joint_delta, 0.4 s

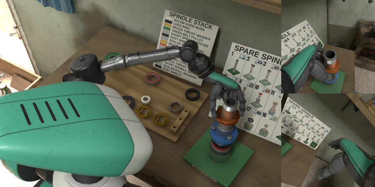R joints 105 75 -50 96 -96 101 -163, 466 -407 404, 2 0 -100, 100 3 2, 96, tips 15 -12 123, 21 106 124, 4 106 125, -13 107 122, -28 104 102. L joints 92 20 -70 84 104 -61 22, 488 -129 247, -43 -40 -81, -66 75 -2, 43, tips 15 -7 125, 15 -86 125, 6 -45 63, -10 -43 56, -22 -42 51. Torso joints 228. Base. Camera -149 -341 1050, 51 44 -74, 61 -79 -5

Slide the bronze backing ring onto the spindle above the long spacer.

R501500500500500501500500 L456505489507482523476485t501476498i502523497m500500500r500500500l500500500 B500500500
